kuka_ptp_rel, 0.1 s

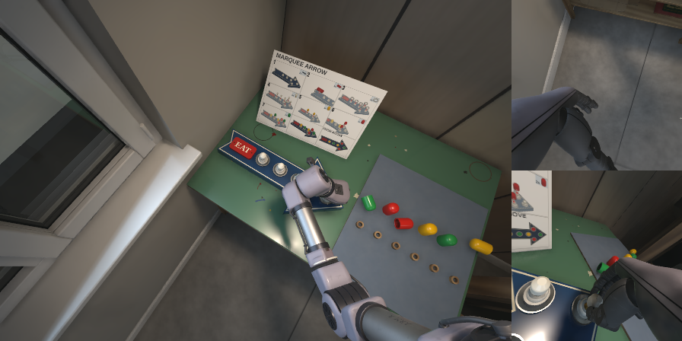R joints 1 -6 81 -42 -92 107, 373 -334 894, 1 0 -100, -24 -97 0, 18, tips 15 30 124, 22 63 125, 5 63 125, -12 42 56, -28 40 51. L joints -34 0 51 6 -32 0, -167 257 660, -79 -9 -61, -61 -3 79, 96, tips 15 12 123, 26 -105 124, 5 -106 125, -16 -106 122, -40 -102 103. Torso joints 646. Base. Camera 214 -15 1733, 35 -10 -93, -27 -96 0

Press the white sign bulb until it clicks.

R: PTP_REL {A1 2.92, A2 0.88, A3 -2.95, A4 4.36, A5 -5.26, A6 9.25}
R: GRIP(3.3)
R: SET_thumb({thumb_x -0.4, thumb_y -7.1, thumb_z 2.0})
R: SET_index({index_x 1.0, index_y 5.1, index_z 1.6})
R: SET_middle({middle_x 0.0, middle_y 3.0, middle_z 1.0})
